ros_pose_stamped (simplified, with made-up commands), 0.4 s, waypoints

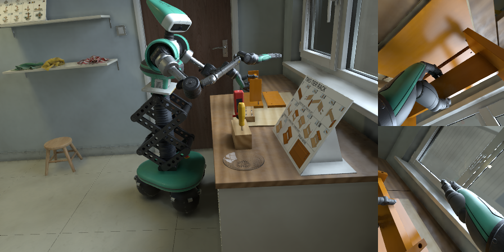R 673 -112 970, 43 36 -83, 64 52 56, 30, tips 55 104 74, 27 143 97, 4 154 102, -18 145 97, -40 123 85. L 612 -6 870, 100 4 -2, 2 2 100, 54, tips 15 -12 124, 24 -80 125, 7 -81 126, -10 -43 56, -22 -42 51. Base. Camera 501 -1820 1291, -18 92 -36, 98 16 -9
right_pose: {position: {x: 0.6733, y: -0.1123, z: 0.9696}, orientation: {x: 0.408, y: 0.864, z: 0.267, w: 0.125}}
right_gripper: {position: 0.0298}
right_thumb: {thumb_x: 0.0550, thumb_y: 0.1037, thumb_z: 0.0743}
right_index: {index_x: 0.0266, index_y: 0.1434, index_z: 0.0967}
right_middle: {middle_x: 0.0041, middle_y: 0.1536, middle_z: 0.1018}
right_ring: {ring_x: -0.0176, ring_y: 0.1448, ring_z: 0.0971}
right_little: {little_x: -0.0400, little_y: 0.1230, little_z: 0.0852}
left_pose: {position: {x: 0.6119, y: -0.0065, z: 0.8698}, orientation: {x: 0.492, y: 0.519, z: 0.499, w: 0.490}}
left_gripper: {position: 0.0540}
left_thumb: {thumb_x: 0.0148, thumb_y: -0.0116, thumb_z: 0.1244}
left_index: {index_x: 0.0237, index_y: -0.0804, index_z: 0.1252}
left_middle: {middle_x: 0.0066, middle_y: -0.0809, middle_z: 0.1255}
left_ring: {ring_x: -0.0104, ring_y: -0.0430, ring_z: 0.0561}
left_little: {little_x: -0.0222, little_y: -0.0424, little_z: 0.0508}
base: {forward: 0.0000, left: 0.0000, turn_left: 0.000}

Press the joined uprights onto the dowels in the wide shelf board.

right_pose: {position: {x: 0.6732, y: -0.1124, z: 0.9697}, orientation: {x: 0.408, y: 0.864, z: 0.267, w: 0.125}}
right_gripper: {position: 0.0297}
right_thumb: {thumb_x: 0.0559, thumb_y: 0.1035, thumb_z: 0.0744}
right_index: {index_x: 0.0267, index_y: 0.1435, index_z: 0.0967}
right_middle: {middle_x: 0.0039, middle_y: 0.1537, middle_z: 0.1016}
right_ring: {ring_x: -0.0175, ring_y: 0.1448, ring_z: 0.0971}
right_little: {little_x: -0.0394, little_y: 0.1222, little_z: 0.0857}
left_pose: {position: {x: 0.6120, y: -0.0064, z: 0.8658}, orientation: {x: 0.492, y: 0.519, z: 0.499, w: 0.489}}
left_gripper: {position: 0.0390}
left_thumb: {thumb_x: 0.0167, thumb_y: -0.0417, thumb_z: 0.1183}
left_index: {index_x: 0.0226, index_y: -0.0645, index_z: 0.1231}
left_middle: {middle_x: 0.0058, middle_y: -0.0644, middle_z: 0.1209}
left_ring: {ring_x: -0.0107, ring_y: -0.0425, ring_z: 0.0559}
left_little: {little_x: -0.0217, little_y: -0.0419, little_z: 0.0511}
base: {forward: 0.0001, left: 0.0000, turn_left: 0.000}
